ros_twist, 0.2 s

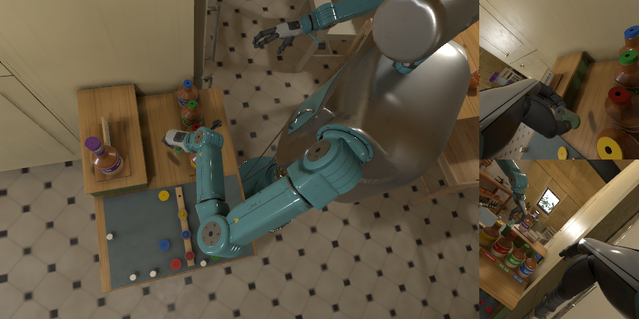R 354 -201 311, 33 34 -88, 62 63 48, 96, tips 15 -12 123, 21 106 124, 4 106 125. L 412 271 209, 0 0 -100, -97 -23 0, 26, tips 15 -26 124, 24 -66 125, 7 -68 125. Base. Camera 165 535 1194, 4 -33 -94, -83 -54 15

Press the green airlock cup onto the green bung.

right_twist: {linear: {x: 0.000, y: 0.000, z: 0.000}, angular: {x: 0.00, y: 0.00, z: 0.00}}
right_gripper: {position: 0.096}
right_thumb: {thumb_x: 0.000, thumb_y: 0.000, thumb_z: 0.000}
right_index: {index_x: 0.000, index_y: 0.000, index_z: 0.000}
right_middle: {middle_x: 0.000, middle_y: 0.000, middle_z: 0.000}
left_twist: {linear: {x: 0.098, y: -0.195, z: 0.095}, angular: {x: -0.01, y: 0.00, z: -0.33}}
left_gripper: {position: 0.010}
left_thumb: {thumb_x: 0.000, thumb_y: 0.000, thumb_z: 0.000}
left_index: {index_x: 0.000, index_y: 0.000, index_z: 0.000}
left_middle: {middle_x: 0.000, middle_y: 0.000, middle_z: 0.000}
cmd_vel: {linear: {x: 0.000, y: 0.000}, angular: {z: 0.00}}
